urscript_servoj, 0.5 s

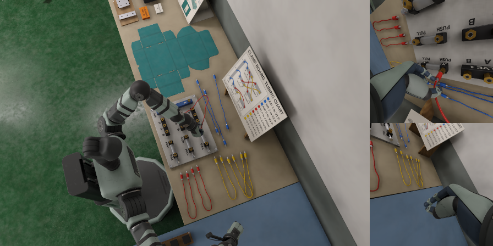R joints 152 77 44 88 69 -23 -104, 469 -449 990, 1 0 -100, 87 49 1, 0, tips 9 38 102, 17 42 105, 5 37 57, -8 35 50. L joints 140 6 28 112 16 -6 -121, 523 97 903, 69 31 -66, 25 75 62, 11, tips 13 -21 104, 13 -53 105, 6 -37 62, -9 -34 56. Torso joints 659. Base. Camera 317 -376 2408, 8 33 -94, 94 -34 -4
servoj([2.6544, 1.3441, 0.7730, 1.5351, 1.2022, -0.4089, -1.8120]) # right
rq_move(255) # right
set_thumb([0.009, 0.038, 0.102]) # right
set_index([0.017, 0.042, 0.105]) # right
set_middle([0.005, 0.037, 0.057]) # right
set_ring([-0.008, 0.035, 0.050]) # right
servoj([2.4476, 0.1068, 0.4841, 1.9486, 0.2773, -0.1047, -2.1199]) # left
rq_move(220) # left
set_thumb([0.013, -0.021, 0.104]) # left
set_index([0.013, -0.053, 0.105]) # left
set_middle([0.006, -0.037, 0.062]) # left
set_ring([-0.009, -0.034, 0.056]) # left
set_torso([0.659])
set_base([0.000, 0.000, 0.0000])

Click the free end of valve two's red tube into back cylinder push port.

servoj([2.6483, 1.3371, 0.7725, 1.5319, 1.1962, -0.4117, -1.8082]) # right
set_thumb([0.011, 0.038, 0.102]) # right
set_index([0.016, 0.042, 0.105]) # right
servoj([2.4117, 0.0876, 0.4842, 1.9443, 0.2746, -0.0766, -2.1108]) # left
rq_move(207) # left
set_thumb([0.012, -0.021, 0.104]) # left
set_index([0.012, -0.062, 0.105]) # left
set_middle([0.005, -0.037, 0.062]) # left
set_base([0.000, 0.000, 0.0002])
